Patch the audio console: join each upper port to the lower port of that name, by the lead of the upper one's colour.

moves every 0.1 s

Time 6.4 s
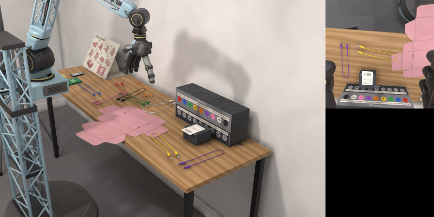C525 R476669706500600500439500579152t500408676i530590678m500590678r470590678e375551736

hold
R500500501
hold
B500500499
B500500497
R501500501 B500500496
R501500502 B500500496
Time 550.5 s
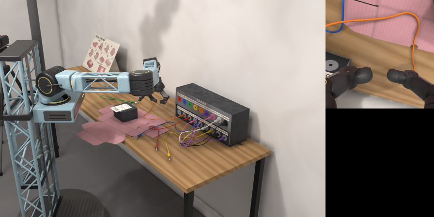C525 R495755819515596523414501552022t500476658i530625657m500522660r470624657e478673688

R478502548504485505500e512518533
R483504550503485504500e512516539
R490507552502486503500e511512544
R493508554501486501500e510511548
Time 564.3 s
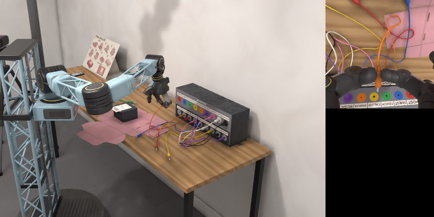C525 R505728744517596524442490581004t500484658i530594676m500511661r470594677e435668629

R544519498496499498500t500509494m500485491e522504517
R546519508496498497500t500510494m500484490e528505522
R545518515496497497500t500511493m500483489e532506527
R542518518497497498500e531507528
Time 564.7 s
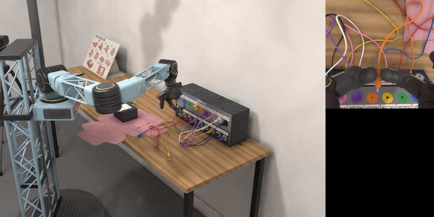C525 R521735744518596520440495580004t500484658i530594677m500511661r470595676e445671637

R537517518498498498500e527507526
R531515517498499498500e523508523
R523512515
R517510514
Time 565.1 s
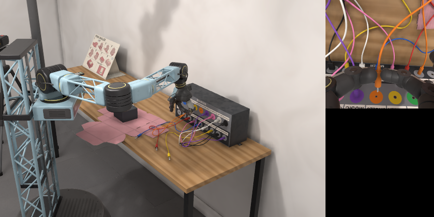C525 R537742752519597517438498578004t500484658i530594677m500511661r470595676e455674647

R511506510
R508504506t500510494m500484491r500499500
Rt500507496i500499500m500489494r500499501
Rt500505497m500492496
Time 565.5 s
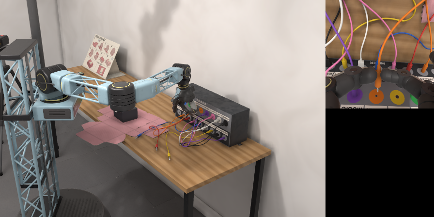C525 R540745755519597517438498578004t500484658i530594677m500511661r470594676e458674650

R500499501
Ri500501500
hold
hold
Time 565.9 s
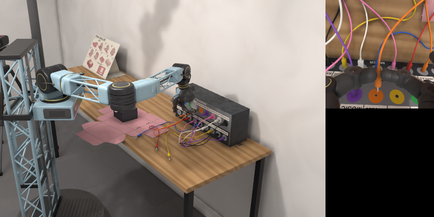C525 R540745755519597517438498578004t500484658i530594677m500511661r470594677e458674650

R502499501499500501500
R504499503498500503500
R508499506496500505500
R511498508494500507500e519496527
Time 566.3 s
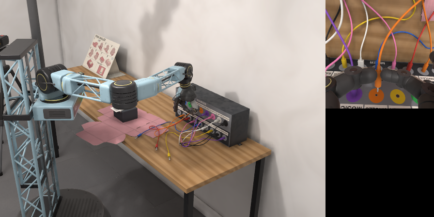C525 R541744755517597516438498578004t500484658i530595677m500511661r470594677e461673654

R513497509493501508500e521494532
R512498509494501509500m500491495r500501499
R510498507495501507500m500492496
R507498505496500504500
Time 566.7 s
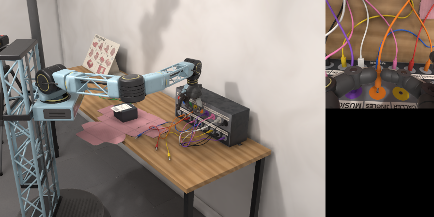C525 R546744759505600507439498579004t500484658i530595677m500511661r470594677e468671667

hold
hold
hold
hold
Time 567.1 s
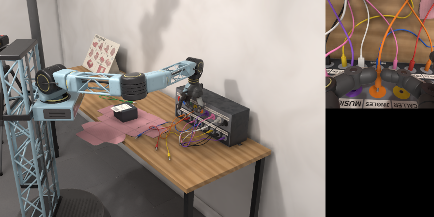C525 R547743759503600504439498579004t500484658i530595677m500511661r470595676e470670669

R502503502t500506496i500501499m500490494
R505506503500499500500t500507495m500488493
R506508504t500508495
R505506503500499500500m500487492
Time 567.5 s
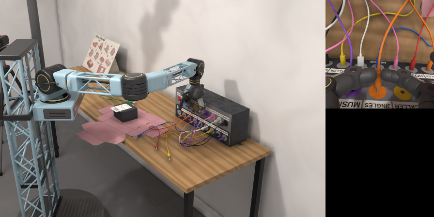C525 R548745760503600504438498579004t500484658i530595676m500511661r470595676e471671671

R504505503i500499500
R504504504
R504502504
R503499502
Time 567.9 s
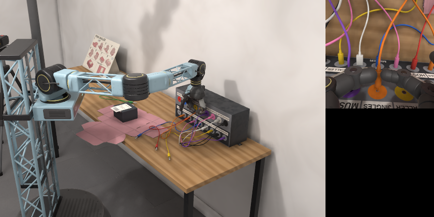C525 R550747762503600504438498578004t500484658i530594676m500511661r470595676e472672673

R502497501
hold
R501498501
Rt500509495m500485492
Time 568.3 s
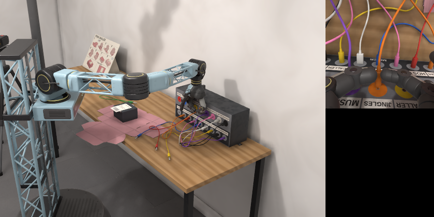C525 R551747762503600504438498578004t500484658i530594676m500511661r470595676e472671673

R502498501t500511494m500483490
R502499501t500512493m500480488
R502500501t500514491m500478485
Rt500515490m500476483e501504501
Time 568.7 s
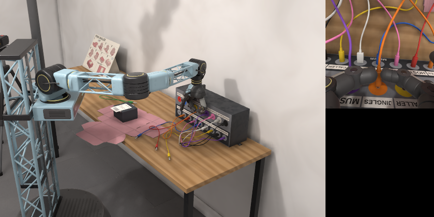C525 R551746762503600504438499578004t500484658i530594676m500511661r470595676e472671674

R502501501t500517489m500473481
hold
hold
R501500502
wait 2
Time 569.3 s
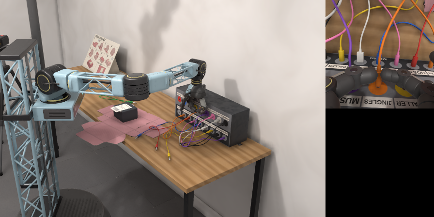C525 R552746763503600505437498578004t500484658i530594676m500511662r470595676e472672674

hold
R502499502
hold
R502500503
hold
R502501504
R503501504
hold
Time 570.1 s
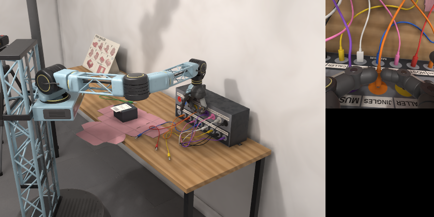C525 R552746763504600505437498577004t500484658i530594676m500511662r470595676e472672674

R503500504
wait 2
R502500503
R502500502t500513492m500479486
R501500501t500504498m500492496
R500500501t500499500m500500501
Rm500501500
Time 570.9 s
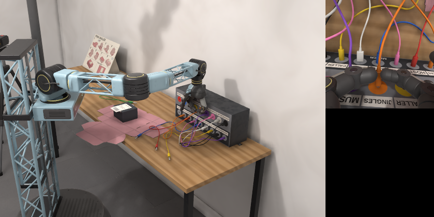C525 R552746763504600505436498577004t500484659i530594676m500511662r470595676e472672674

Rt500499500
R501500501t500498500m500502500
Rt500496500i500502499m500504500r500503499
R501501501500502499500t500494500i500511495m500508499r500507497
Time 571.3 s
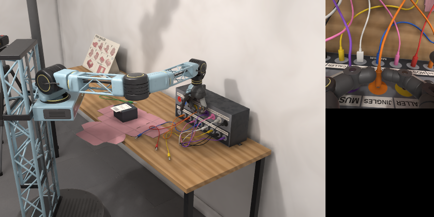C525 R552746763504600505437498577009t500481658i530595676m500514662r470596676e472672674

R500501500500501497500t500493500i500516491m500508499r500521488
R498503499501500492500t500496500i500521488m500506499r500519489e493501486
R496504499502499487500i500519487r500527480
R495505498503497484500i500514490r500517486
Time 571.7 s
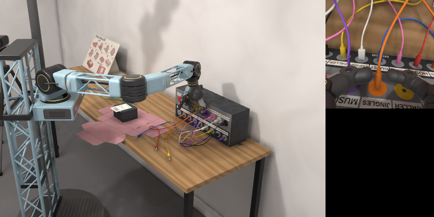C525 R551747763514599507436504577020t500477658i530616664m500520661r470616664e469672668

R495504497503496483500i500508493r500509493e483503471
R495504498503496486500t500501500i500505496e485507475
R496502498502497489500
R498501499501498494500
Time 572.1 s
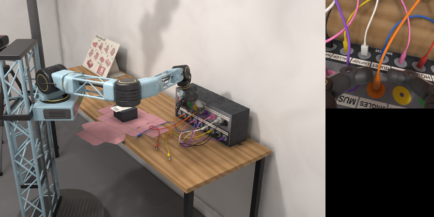C525 R550749762534593511434515574020t500477658i530625657m500521661r470625656e464673658

hold
hold
hold
R501500500t500502500m500497500
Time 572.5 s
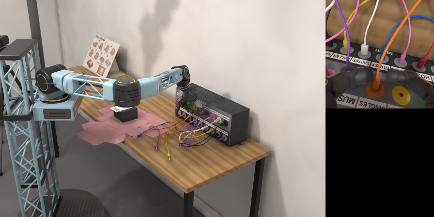C525 R550749762535593512434516573020t500477658i530625657m500521661r470625657e463673657

R502500500t500505500m500494500
hold
Rt500504500m500494500
Rt500504500m500494500
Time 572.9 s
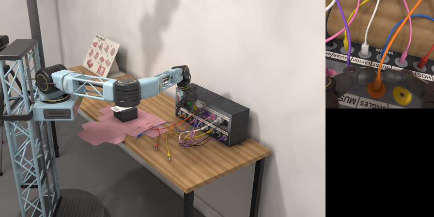C525 R550749762535593512434515573010t500482658i530625657m500515661r470625657e463673658

Rm500494500
Rt500504499m500494499
Rt500504499m500495499
Rt500503498i500499501m500493496r500499501
R500500501t500510493i500495504m500482488r500496503
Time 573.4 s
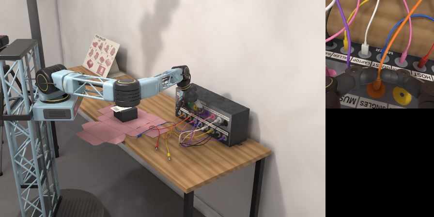C525 R550749762535593512434515573002t500485658i530625657m500510661r470625657e463673658

R501499503t500517488i500493506m500472479r500493506
R502499504t500519487i500493506m500470477r500492507
R503500505t500518489i500492506m500471479r500492506
R504501506i500492506r500492506
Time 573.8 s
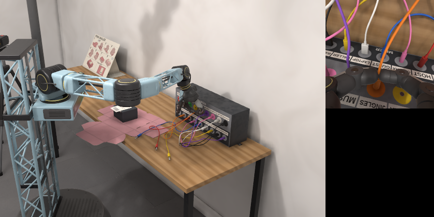C525 R551749762535593512434515573000t500486657i530617664m500508659r470617664e464673658

R505500506i500492506r500492506
R504499506i500492505r500492505
R504499505i500492505r500492505
R504500506i500494504r500496502
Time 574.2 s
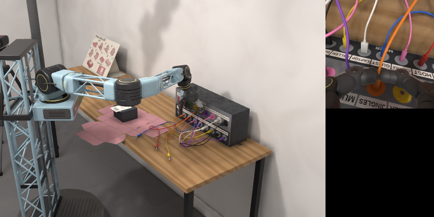C525 R551749763535593512434515574000t500486657i530607671m500508659r470606671e464673659

Ri500493504r500495503
hold
R504500507i500498501r500495503
Ri500498501e503504504
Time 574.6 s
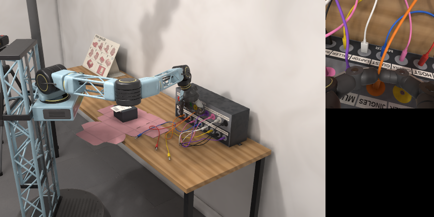C525 R551749763535593512434515574000t500486657i530600674m500508659r470602674e464673660

R504500506
hold
hold
R503500505
R501500504i500499500m500472479
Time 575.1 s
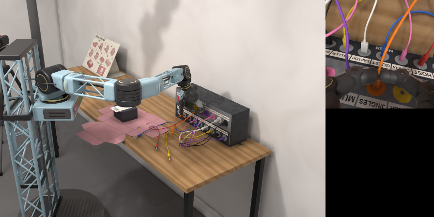C525 R551749763535593512434515574000t500486657i530600675m500508659r470600674e464674659

R499500503500499500500t500512492i500506497m500480486r500506496
R498500502t500501498i500515491m500498496r500517489
Rt500492501i500516490m500511500r500518488
Rt500492502i500520485m500514501r500515489
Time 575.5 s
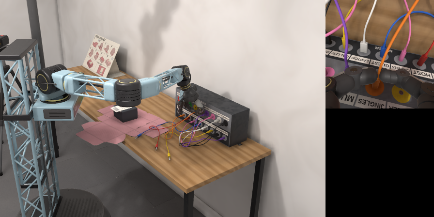C525 R551749763535593512434515573003t500484657i530611668m500510658r470614666e464673659

Rt500491502m500514502r500510491
R499499500i500509492m500506501r500507493
R499499498t500497500
R499498498t500500499m500499500r500503498
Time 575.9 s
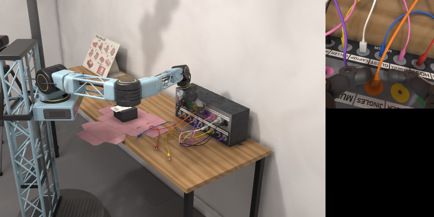C525 R551748763535593512434515573023t500476658i530624658m500522660r470623657e464673659

R498497499t500501500r500501500
R498496500
R498497499t500501500r500499501
hold
